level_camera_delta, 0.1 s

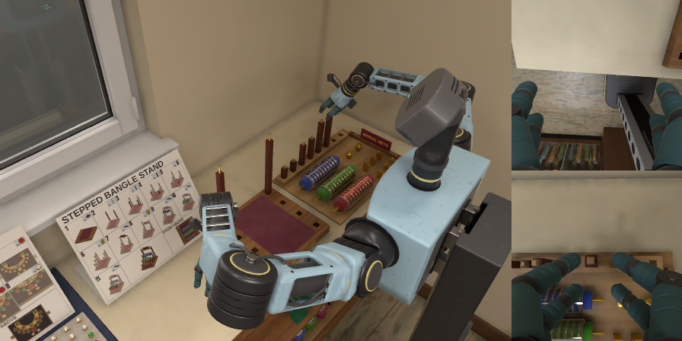R 271 946 1392, -36 87 33, 69 1 72, 30, tips 19 -23 131, 19 23 131, -19 23 131, -19 -23 131. L -84 918 664, 0 100 0, 65 0 76, 112, tips 19 66 131, 19 -66 131, -19 -66 131, -19 66 131. Base. Camera 1174, 0 66 75, 100 0 0

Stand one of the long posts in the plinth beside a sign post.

R516518533501501501501t500500500i500500500m500500499r500500500 L500500500
